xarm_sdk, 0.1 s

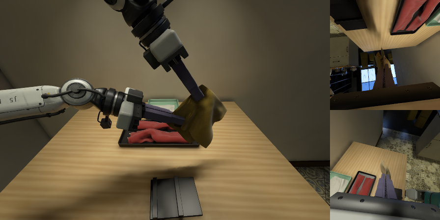R 455 -83 300, 8 -59 -80, -99 -14 0, 3. L 453 -41 218, 13 -92 -38, 99 13 0, 3. Base. Head 0 34. Camera 158 0 453, 82 0 -57, 0 -100 0
right.set_servo_cartesian([455.5, -83.1, 299.5, 179.9, -36.7, -82.0])
right.set_gripper_position(18)
left.set_servo_cartesian([452.8, -41.2, 218.5, 179.2, 67.9, 97.0])
left.set_gripper_position(18)
base.move(0.0, 0.0, 0.0)
head.move(0.0, 34.5)

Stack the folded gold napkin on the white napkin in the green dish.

right.set_servo_cartesian([455.4, -82.9, 299.5, 179.9, -36.7, -81.9])
right.set_gripper_position(0)
left.set_servo_cartesian([454.9, -39.3, 219.7, 176.4, 67.0, 93.4])
left.set_gripper_position(0)
head.move(0.1, 34.6)
